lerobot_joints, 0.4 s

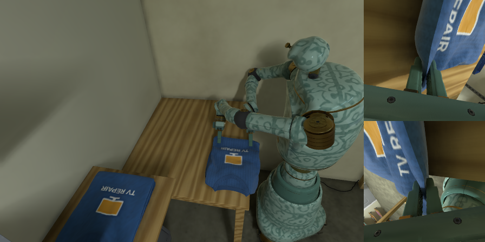R joints 67 39 -99 126 73 -55 103, 291 -9 49, -7 58 -81, -1 -81 -59, 8. L joints 84 -22 -115 43 126 -125 -68, 471 -7 50, 1 59 -80, -1 80 59, 9. Torso joints 326. Base. Camera 331 944 1042, 27 -72 -64, -96 -25 -12
{"right_j1.pos": 67.1, "right_j2.pos": 38.7, "right_j3.pos": -98.6, "right_j4.pos": 126.2, "right_j5.pos": 73.4, "right_j6.pos": -54.9, "right_j7.pos": 103.2, "right_grip.pos": 7, "left_j1.pos": 83.6, "left_j2.pos": -21.7, "left_j3.pos": -115.2, "left_j4.pos": 42.8, "left_j5.pos": 125.5, "left_j6.pos": -125.4, "left_j7.pos": -67.6, "left_grip.pos": 8, "t1.pos": 326.1, "forward.pos": 0.0, "left.pos": 0.0, "turn_left.pos": 0.0}

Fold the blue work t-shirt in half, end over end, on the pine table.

{"right_j1.pos": 66.3, "right_j2.pos": 40.0, "right_j3.pos": -99.2, "right_j4.pos": 125.7, "right_j5.pos": 72.7, "right_j6.pos": -54.3, "right_j7.pos": 101.6, "right_grip.pos": 7, "left_j1.pos": 81.4, "left_j2.pos": -24.2, "left_j3.pos": -115.0, "left_j4.pos": 37.7, "left_j5.pos": 123.0, "left_j6.pos": -124.0, "left_j7.pos": -70.5, "left_grip.pos": 7, "t1.pos": 326.1, "forward.pos": 0.0, "left.pos": 0.2, "turn_left.pos": 0.0}
